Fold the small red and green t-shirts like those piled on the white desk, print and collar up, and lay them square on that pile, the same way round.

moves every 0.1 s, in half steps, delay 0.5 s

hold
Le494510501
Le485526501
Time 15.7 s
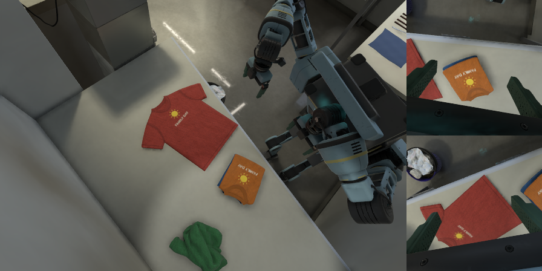C567 R570701397501600500543500410110e601649467 L611703333500600499543499410110e641669265

Le478536504
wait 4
B502496501
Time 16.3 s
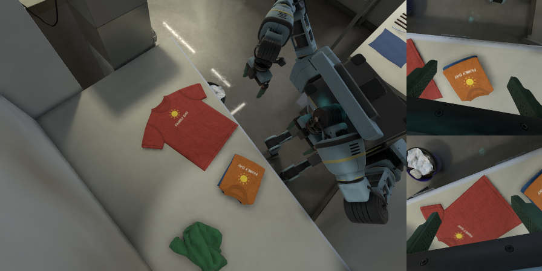C567 R570701397501600500543500410110e601649467 L611703333500600499543499410110e639673266

B505491503
B509486506
B512481507
B514477509
B517473510
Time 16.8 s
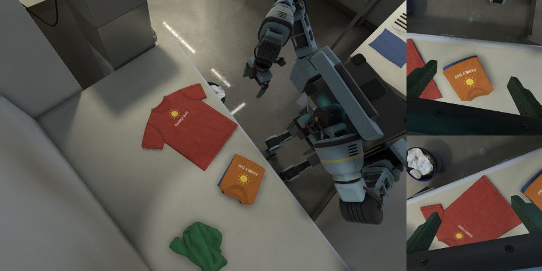C567 R570701397500600500543500410110e601649467 L611703333500600499543499410110e638674266

B519470511
B520467512
B521465514
B522464514
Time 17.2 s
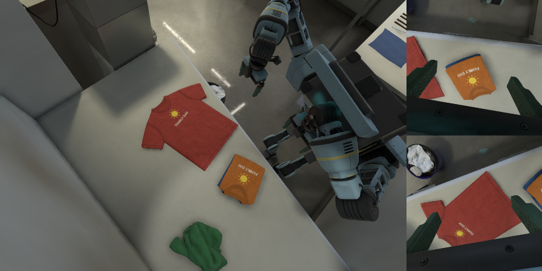C567 R562701399500600500545500411110e591649470 L604703336500600499545499411110e632674270

B522464514
B521465513
B521467512
B519469511
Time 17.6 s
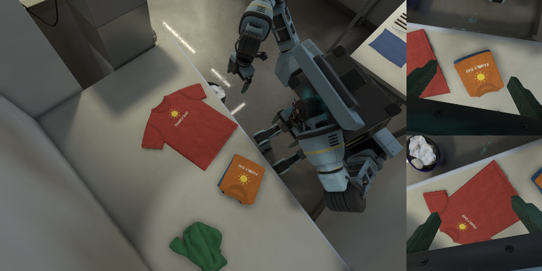C567 R549701403500600500548500412110e574649476 L593703341500600499548499412110e622674277

B517472511
B515476510
B512480508
B509485505
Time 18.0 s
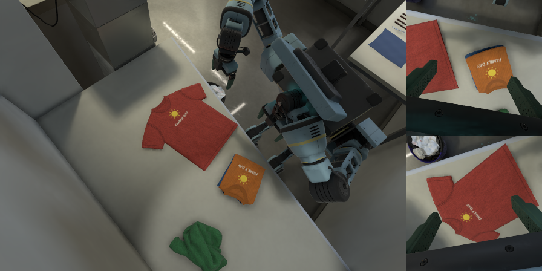C567 R532701407501600500551500414110e554649481 L579703347500600499552499414110e611674284

B506490504
B503495502
hold
hold
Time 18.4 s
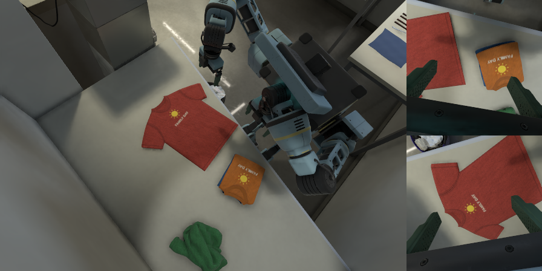C567 R520701410501600500554499416110e540649484 L568703351500600499554499416110e603674289

hold
hold
R498502501
R496506502500496500500 L499506503500504500500
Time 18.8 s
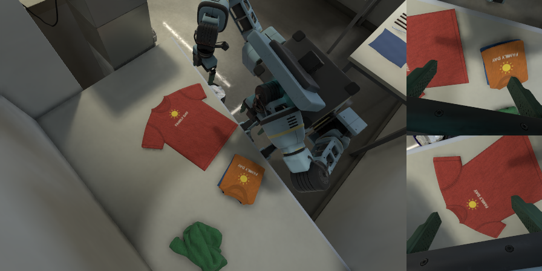C567 R516701411501600500555499416110e537649484 L565703353500600499555499417110e601674290

R493514503500490500496 L500514504500506500496e503494501
R489522505500482500500 L496522506500510500500e510486498
R484530508500476500496 L496528506500514500496e506490499
R480538509500472500500 L495534509500518500500e496504502
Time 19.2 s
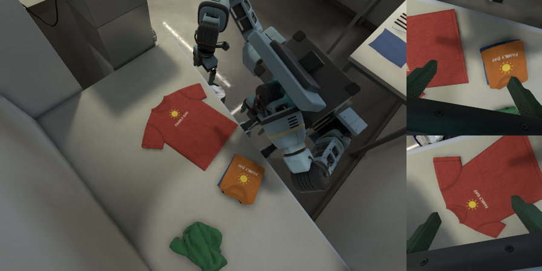C567 R516701410501600500555500416110e537649484 L565703352500600499555499417110e601674290

R479542512500470500497 L494538512500520500497e489518501
R479542512500466500500 L495542513500522500500e486522502
R478542510500466500496 L495542513500522500496
R477544511500468500500 L494540512500520500500
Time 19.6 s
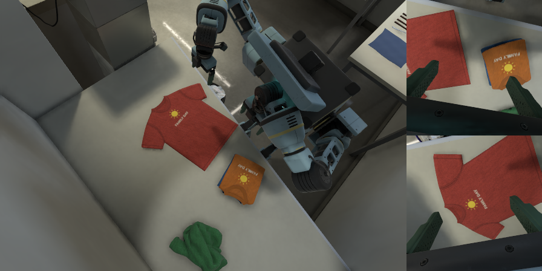C567 R514705411500600500563500422102e535652485 L565707353500600499550499413102e602672290

R477544513500468500496 L494540512502520499497
R479542512501468502500 L494540512501520502500
R478542510501468502497 L494542512501520502496
R478542510500468500500 L497540512500520500500
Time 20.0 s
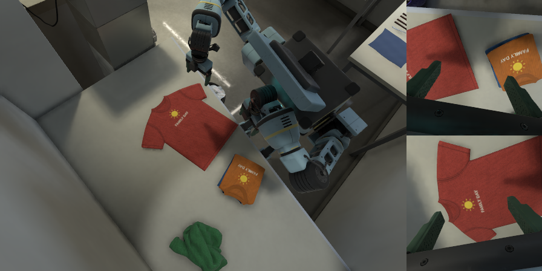C567 R509713414501600500580499440095e530658488 L564715356500600499536499407095e599677290

R477542511500466500496 L496540511500522500496
R477542513500466500500 L494540512500522500500
R479544512500468500497 L494540512500520500497
R478544510500468500500 L495542513500520500500
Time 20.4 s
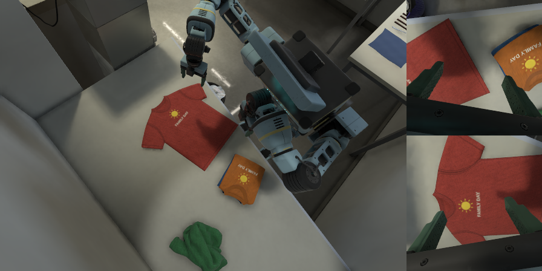C567 R504723416500600500592500462088e527664489 L562725358500600499521499402088e596683291

R477542511500468500496 L494542512500520500496
R477542513501468502500 L494540512500520500500
R479542512501468502496 L495540513503520501496
R478542510500466500500 L495540513501522502500
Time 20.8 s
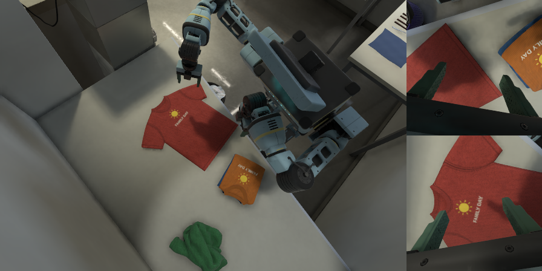C567 R499734419501600500599499489081e525670491 L561735361500600499503499400081e593689292

R477544511500466500497 L496542511500522500497
R477544513500468500500 L494540512500520500500
R479542512500468500496 L494540512500520500496e493516508
R478542510500468500500 L494540512500520500500
